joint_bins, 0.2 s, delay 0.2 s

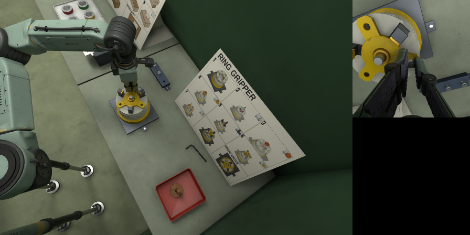R joints -84 102 68 113 -110 -105 158, 599 177 130, 0 0 -100, 22 98 0, 10. Torso joints 615. Base. Camera 537 -190 760, 24 27 -93, 90 -42 11

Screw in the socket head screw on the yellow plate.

128 129 128 128 128 128 127 53 128 128 128 128
